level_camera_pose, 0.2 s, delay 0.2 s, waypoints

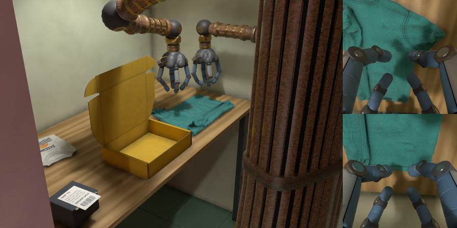R 181 717 1885, 7 100 -4, -18 6 98, 46, tips 0 -32 179, 33 0 179, 0 33 179, -32 0 179. L 8 681 1712, 2 100 -5, -98 1 -18, 48, tips 0 34 179, 34 0 179, 0 -34 179, -34 0 179. Base. Camera 829, 0 43 90, 100 1 0
R545679721507600496482506598046t500500500i500500500m500500500r500500500 L502670678502600495402501482048t500500500i500500500m500500500r500500500 B500500500

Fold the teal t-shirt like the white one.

R541681724502600499482501598046r499500500 L495670681501600499402500482047r501500501
